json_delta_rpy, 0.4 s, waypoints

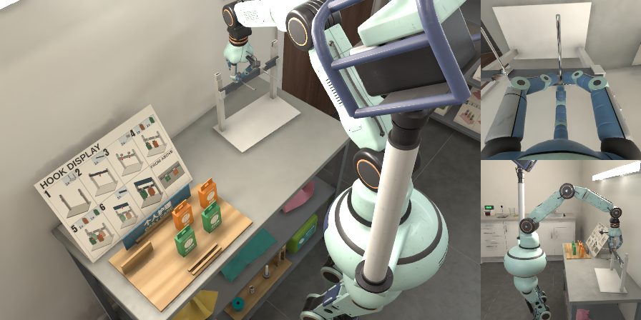R 550 -286 238, 6 -4 -100, 81 59 3, 14, tips 0 -14 144, 12 4 144, -16 9 146. Base. Camera -49 792 1264, 32 -56 -77, -89 -46 -3

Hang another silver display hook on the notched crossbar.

{"arm": {"position": {"x": -0.3, "y": -0.5, "z": -10.3}, "rotation": {"roll": -0.1, "pitch": -0.2, "yaw": -0.2}, "grip": 0.00, "thumb": {"thumb_x": 0.0, "thumb_y": 3.3, "thumb_z": -1.5}, "index": {"index_x": -6.0, "index_y": 0.9, "index_z": -2.0}, "middle": {"middle_x": 9.5, "middle_y": -5.5, "middle_z": -4.1}}}
